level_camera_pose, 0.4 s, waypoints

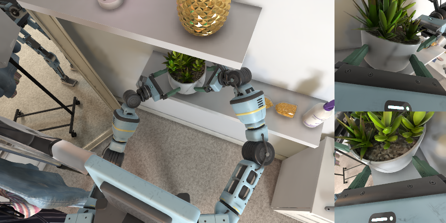R 62 978 550, -64 66 38, 52 2 85, 110. L -86 978 553, 86 14 49, 50 -2 -87, 110. Camera 1075, -10 92 37, 99 11 0
R515745388436566538552502585110 L479744388586514549550498413110

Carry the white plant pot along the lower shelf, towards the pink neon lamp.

R509751387432564536547501588108 L483751386589514544544500410110
